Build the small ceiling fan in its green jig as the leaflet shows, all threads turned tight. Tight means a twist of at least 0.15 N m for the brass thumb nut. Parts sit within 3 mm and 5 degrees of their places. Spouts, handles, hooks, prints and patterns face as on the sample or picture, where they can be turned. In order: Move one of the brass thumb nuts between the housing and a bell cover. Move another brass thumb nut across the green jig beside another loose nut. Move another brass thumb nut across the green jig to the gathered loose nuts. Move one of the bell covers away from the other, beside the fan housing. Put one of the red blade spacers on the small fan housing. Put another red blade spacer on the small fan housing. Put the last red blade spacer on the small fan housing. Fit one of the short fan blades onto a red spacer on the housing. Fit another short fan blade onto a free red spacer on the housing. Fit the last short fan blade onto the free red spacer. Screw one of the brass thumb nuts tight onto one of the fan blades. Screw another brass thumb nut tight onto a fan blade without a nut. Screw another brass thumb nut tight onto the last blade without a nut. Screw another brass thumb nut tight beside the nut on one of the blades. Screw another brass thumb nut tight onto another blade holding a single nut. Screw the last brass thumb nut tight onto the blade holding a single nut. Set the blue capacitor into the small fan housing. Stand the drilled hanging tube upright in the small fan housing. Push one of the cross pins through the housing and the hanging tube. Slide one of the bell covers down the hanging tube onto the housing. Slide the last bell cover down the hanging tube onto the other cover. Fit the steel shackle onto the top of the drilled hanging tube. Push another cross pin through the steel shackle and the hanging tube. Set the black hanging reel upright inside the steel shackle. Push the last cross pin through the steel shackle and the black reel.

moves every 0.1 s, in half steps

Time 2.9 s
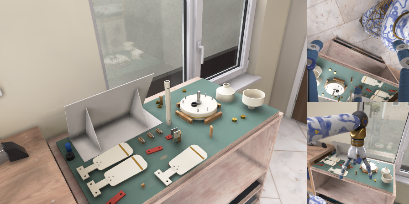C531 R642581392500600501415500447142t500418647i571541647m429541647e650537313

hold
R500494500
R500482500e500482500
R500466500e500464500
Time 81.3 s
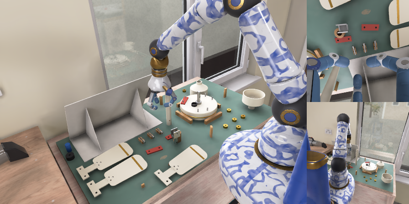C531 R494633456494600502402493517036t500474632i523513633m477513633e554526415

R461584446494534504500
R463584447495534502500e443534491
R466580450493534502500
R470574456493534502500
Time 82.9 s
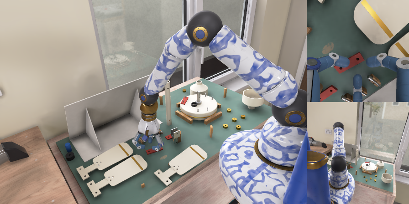C531 R481670438491600497422495562036t500474632i523513633m477513633e531544415

R500532500
R502532501
R502526501
R500518500
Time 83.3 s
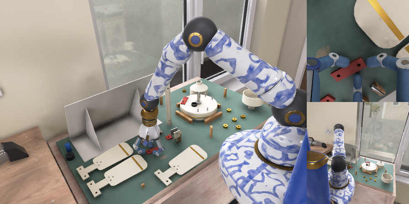C531 R481676438491600497422495562036t500474632i523513633m477513633e529548416

R500510500
hold
R500500500
Rt500503500i497499500m503499500
Rt500509500i493496500m508496500
Rt500506500i494497500m506497500
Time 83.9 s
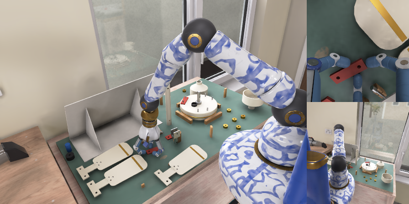C531 R481677438491600497422495562031t500477633i520512633m480511633e528549417

Rt500502499i497498498m503498498
Rt500502497i496498496m505497496
Rt500504497i495497496m506496495
Rt500503498i498499499m503497497
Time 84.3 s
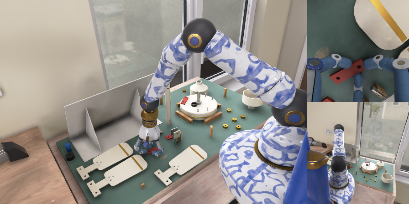C531 R481677438491600497422495562025t500478632i517510631m482511632e528549417

Ri500500501
Rm502496498
Ri499500499
Rt500504498i497498498m503495498
R500496500
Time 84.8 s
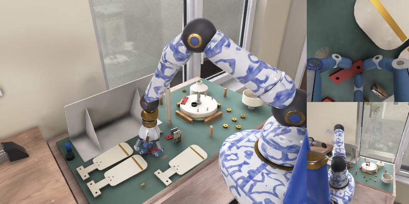C531 R481677438491600497422495562025t500479632i516509631m482512632e528549417

R500484500t500505498m504494498
R501470503
R506456513i498499500m504495498
R511444526501502498500
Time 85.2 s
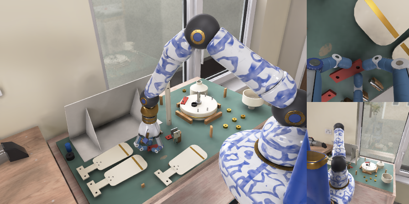C531 R481671439491600497422494562024t500479632i515509630m482511633e531545416

R523434545501504496500
R533432558503504497500
R553438563503506499500i498498498m505493496
R571448560501508498500t500505497i497498497m506493495
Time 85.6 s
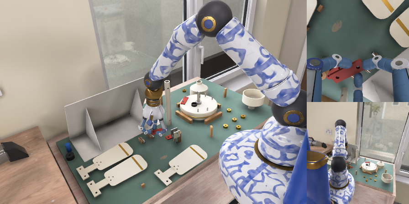C531 R487659448492600499423495564024t500479632i515509631m482511633e540537417

R585462557500510500500t500506497
R594474552500512500500m506493495
R596486552500512500500i498499499
R593492558500512500500
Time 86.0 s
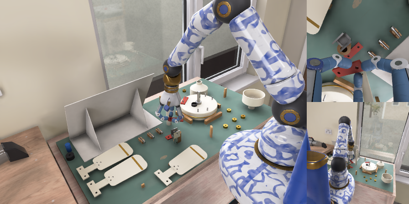C531 R508651462491600500429494571023t500479633i513508629m482511633e552530421

R590498565498512499500
R587500568498510499500i500500501m506492495
R582502571498510499500
R576504570500508500500e521510534
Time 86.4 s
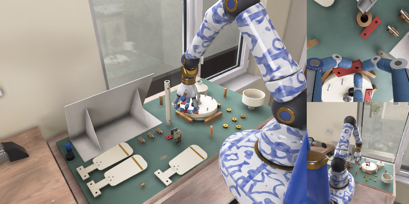C531 R527651476491600500435495576023t500479633i513508630m482511633e560530428

R567508565500508500500i498499499e517512534
R556512554500508500500
R549518545500508500500
R537520536500508500500
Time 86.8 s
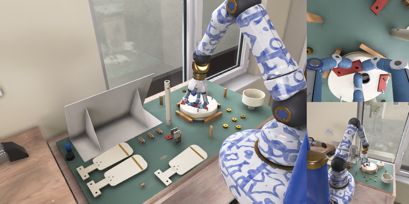C531 R539653487491600500439495579023t500479633i513508630m481511633e564533436

R522524521
R509524510
R501514503
hold
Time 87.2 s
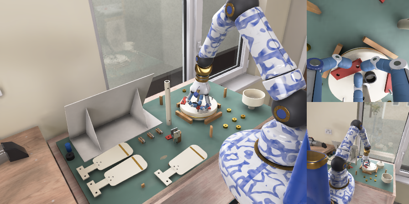C531 R543658491491600500442495581022t500479633i512507629m482511633e564535440

hold
R501500498501500496500
R498500499501500486500
R496500499503498475500
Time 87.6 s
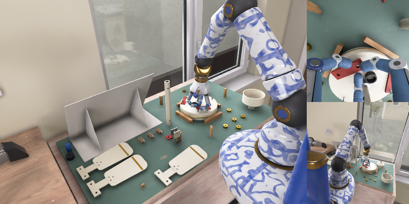C531 R543658491493600500442496581021t500479633i512507629m482511633e561536439

R494504498503498482500
R498508499503500493500
R502510501
R500510500
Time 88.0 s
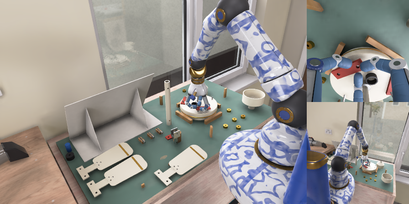C531 R543660491504600502441501581021t500479633i512507629m482511633e556538437

R498510499
R500510500
R500510500
R500510500
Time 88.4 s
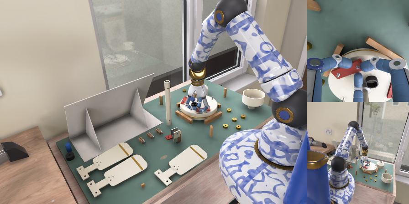C531 R542662491504600502441501581021t500479633i512507629m482511633e555539438

R500512500
R500510500
R500506500
hold
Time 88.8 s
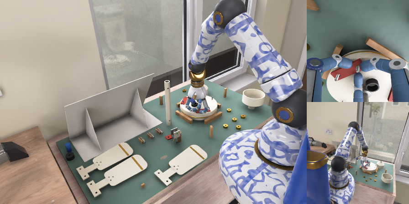C531 R542664491504600502441501581021t500479633i512507629m482511633e555540439

R500500500
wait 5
Rt500504497m504495497
R500498500t500501499m501498499
Rt500499500i501500500m499500500
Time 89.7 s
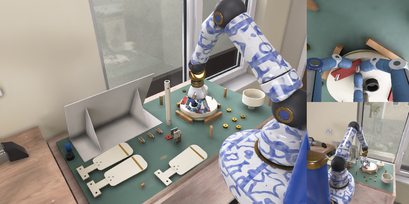C531 R542664491504600502441501581021t500479633i512507629m482511633e555540439

Rt500498500i502501500m498501500
Rt500497500
Rt500497500i506504501m497502500
Ri507504502m498501500
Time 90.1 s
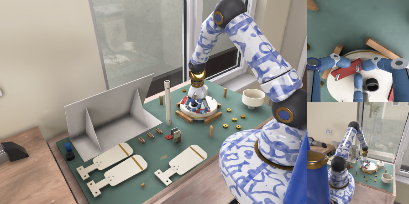C531 R542664491504600502441501581026t500476633i514508629m480512633e555540439

Ri507504503m499500500
hold
hold
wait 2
R501498498
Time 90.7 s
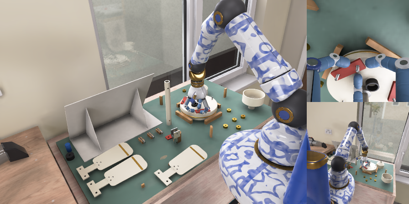C531 R542664491504600502441501581033t500475633i521512632m479512633e555540439

hold
hold
hold
R500482500
R500468500500498500500t500504500i498499501m502498500
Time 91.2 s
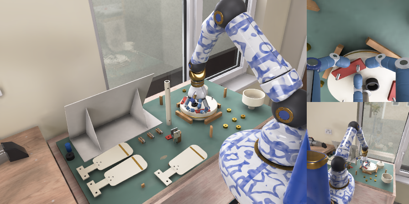C531 R542662491504600502441501581033t500475633i521512632m479512633e556539438

R500468500500490500500t500502499i499500500m501499499
R499476497500482500500t500504498i496498498m504498498
R496486494500474500500t500504500i497498500m504498500
R493494491500468500500t500501500i498499500m501499500
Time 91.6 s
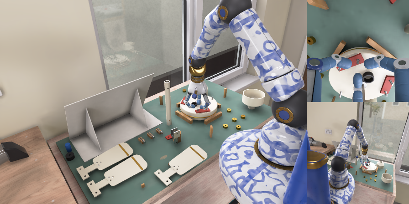C531 R542657491503600502434500575027t500478631i518511631m481511631e558535436

R489498489500464500500t500502500i497498499m503498499
R488500487500462500500t500502501i497498501m503498501
R489502485500462500500t500503501i497498501
R489504485500464500500t500504501i497498501m503498501
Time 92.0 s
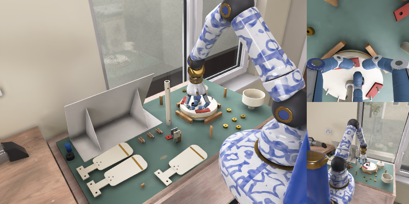C531 R540657488503600503414501551019t500482633i515509632m485509632e559534435

R489504485500464500500t500504500i497498500m503498500
R488504482500462500500t500501499i498499499m502499499
R488504482500464500500t500503498i495497497m505497497
R485504483500464500500t500504500i496498500m504498500
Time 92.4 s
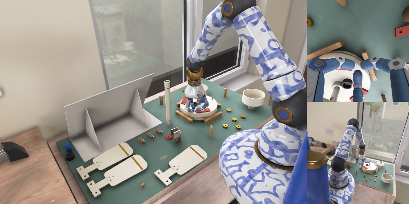C531 R537658484502600504404501526013t500485632i512507632m488507632e560534435

R486504482500462500500
R486506482501462498500t500503501i497499501m503499501
R486506482501464498500t500504501i496498501m504498501
R486504482500464500500t500504500i496498500
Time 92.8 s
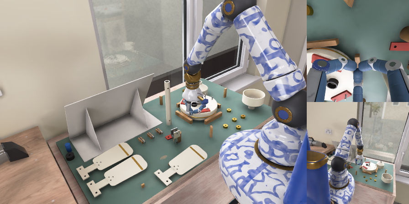C531 R534659480502600505400502499003t500490633i508505632m492505632e560533434

R488504482500462500500t500505500i496497500m504498500
R487506484501462498500t500501499i499499499m501499499
R485506483501464498500t500503498i496497497m504498497
R483504483503462499500m505497497
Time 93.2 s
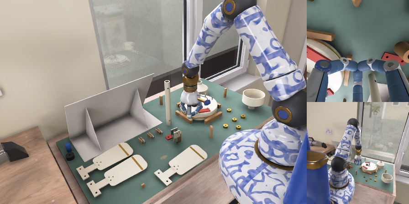C531 R531660477501600506403503474000t500492633i507504633m493504633e560533434

R485504483502462501500
R485506483500464500500
R482506485501464498500m504498497
R480504486501462498500
